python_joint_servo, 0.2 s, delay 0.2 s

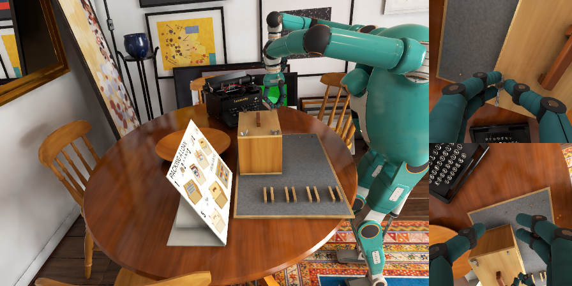R joints 82 75 -51 105 99 -104 -114, 440 -291 337, 0 -1 -100, -96 27 -1, 40, tips 0 -29 145, 12 28 146, -12 28 147. L joints 114 26 -96 78 -65 73 86, 457 -54 247, -4 -3 -100, 96 28 -5, 4, tips 0 13 145, 12 -6 146, -12 -10 147. Torso joints 480. Base. Camera 567 1274 736, 12 -89 -44, -99 -8 -9
right.servo_j([1.429, 1.314, -0.889, 1.827, 1.728, -1.810, -1.997])
right.gripper.move(0.040)
right.move_thumb(0.000, -0.029, 0.145)
right.move_index(0.012, 0.028, 0.146)
right.move_middle(-0.012, 0.028, 0.147)
left.servo_j([1.993, 0.455, -1.669, 1.362, -1.143, 1.282, 1.499])
left.gripper.move(0.004)
left.move_thumb(0.000, 0.013, 0.145)
left.move_index(0.012, -0.006, 0.146)
left.move_middle(-0.012, -0.010, 0.147)
torso.move(0.480)
base.move(0.000, 0.000, 0.000)

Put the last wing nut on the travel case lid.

right.servo_j([1.428, 1.312, -0.890, 1.827, 1.728, -1.809, -1.996])
left.servo_j([1.993, 0.193, -1.636, 0.972, -1.115, 1.363, 1.398])
left.gripper.move(0.000)
left.move_thumb(0.000, 0.005, 0.142)
left.move_index(0.012, -0.002, 0.144)
left.move_middle(-0.012, -0.003, 0.144)
